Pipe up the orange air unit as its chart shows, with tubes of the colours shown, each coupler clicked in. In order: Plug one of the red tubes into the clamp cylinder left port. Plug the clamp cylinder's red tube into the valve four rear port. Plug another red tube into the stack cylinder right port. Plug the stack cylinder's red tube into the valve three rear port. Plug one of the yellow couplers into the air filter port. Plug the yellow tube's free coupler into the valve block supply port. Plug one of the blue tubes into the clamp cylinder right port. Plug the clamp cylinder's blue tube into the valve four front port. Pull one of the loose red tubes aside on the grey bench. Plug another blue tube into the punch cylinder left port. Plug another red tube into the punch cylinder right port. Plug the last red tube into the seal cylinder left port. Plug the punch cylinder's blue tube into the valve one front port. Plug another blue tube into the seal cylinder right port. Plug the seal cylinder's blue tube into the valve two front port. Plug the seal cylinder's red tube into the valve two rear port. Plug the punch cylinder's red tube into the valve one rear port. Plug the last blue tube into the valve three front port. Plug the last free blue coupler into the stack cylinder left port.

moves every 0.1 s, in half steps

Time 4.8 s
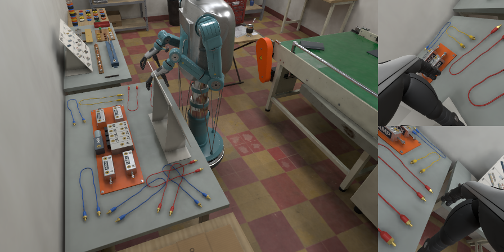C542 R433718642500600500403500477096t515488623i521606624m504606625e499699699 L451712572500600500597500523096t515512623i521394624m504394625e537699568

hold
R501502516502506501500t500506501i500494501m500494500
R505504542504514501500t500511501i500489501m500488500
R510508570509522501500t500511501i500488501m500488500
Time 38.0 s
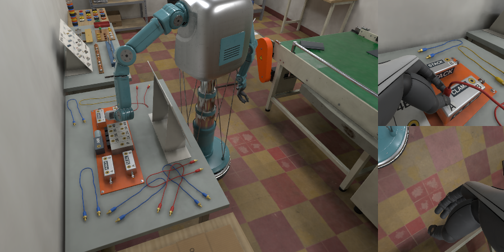C542 R613800657559570460464567564025t515527624i521567625m504567626e596680645 L393735530504568573600491504000t512465623i517444625m506455563e420640526

hold
L501506502
L498502501
L498498501
L499496502t505472488i505527486
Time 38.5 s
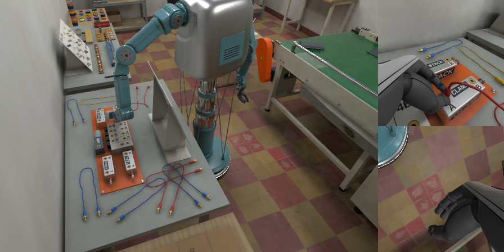C542 R613800657559570460464567564025t515527624i521567625m504567626e596680645 L393735531504568573599490504000t511465623i517444625m506455563e420640525

Lt502490497i501510496
L498500499t501501500i500499500
Lt501501500
L500500500t501501500i500498500
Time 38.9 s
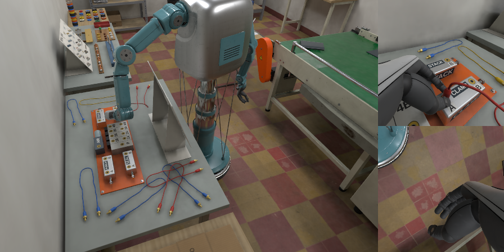C542 R613800657559570460464567564025t515527624i521567625m504567626e596680645 L393735531504568573599490503004t511468624i516442625m506455563e420640525

Lt501501500i500498500
L500498500t502504500i500494500m500500502
L498490491t503507500i499492500
L499480481t503505500m500501507
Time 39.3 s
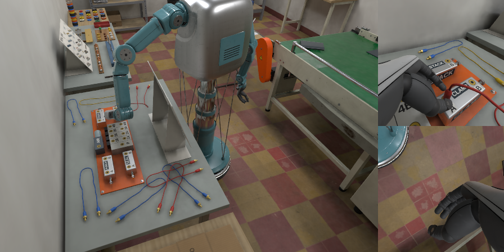C542 R613800657559570460464567564025t515527624i521567625m504567626e596680645 L393733530504568573599491503012t513473624i516435625m506455565e420639525

L499464466t502502500m500501504
L499450460500502500500m500501507
L498440472500506500500m500500505
L501436490500512500500m500500505
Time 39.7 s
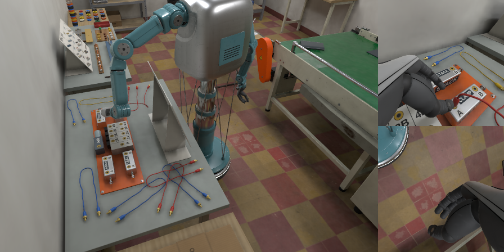C542 R613800657559570460464567564025t515527624i521567625m504567626e596680645 L392723523506569572600491501013t515474624i515433625m506457572e419631522

L503428503500524500500
L505424506502534501500
L506432508502538499500
L507444510501538498500
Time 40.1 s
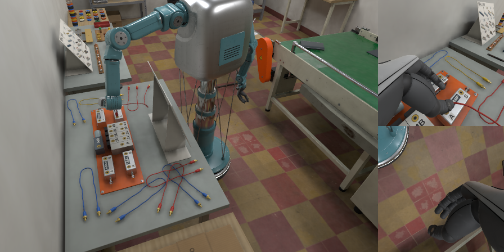C542 R613800657559570460464567564025t515527624i521567625m504567626e596680645 L394708525523568569597491478013t515474624i515433625m506457574e417618519

L509454511500540500500
L511460512502540501500
L513466512502538499500
L513472512501538498500
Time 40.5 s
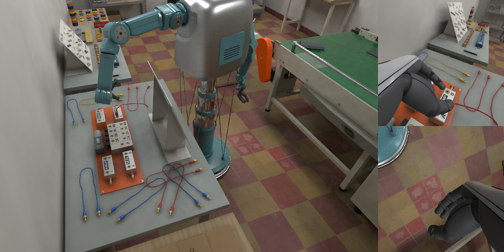C542 R613800657559570460464567564025t515527624i521567625m504567626e596680645 L398700527541568561587490452013t515474624i515433625m506457574e417611518

L513476512500538500500
L515478513500538500500
L516480515500538500500
L516484515500540500500
